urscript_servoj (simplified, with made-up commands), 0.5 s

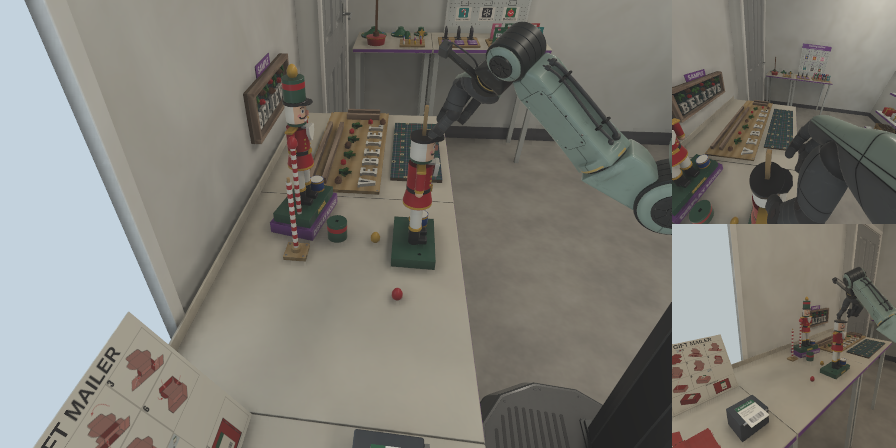R joints 16 -2 133 -34 -98 78, 478 -225 350, 46 -8 -88, -16 -99 0, 40, tips 19 15 142, 20 98 143, 8 52 89, -13 48 79. Torso joints 841. Base. Camera 500 655 739, 19 -77 -61, -98 -21 -3
servoj([0.2770, -0.0349, 2.3240, -0.5943, -1.7022, 1.3620])
rq_move(165)
set_thumb([0.019, 0.015, 0.142])
set_index([0.020, 0.098, 0.143])
set_middle([0.008, 0.052, 0.089])
set_ring([-0.013, 0.048, 0.079])
set_torso([0.841])
set_base([0.000, 0.000, 0.0000])

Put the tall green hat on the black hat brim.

servoj([0.2794, -0.0418, 2.3508, -0.5949, -1.7196, 1.3477])
set_index([0.020, 0.097, 0.143])
set_ring([-0.013, 0.049, 0.080])
set_base([0.000, 0.000, -0.0001])
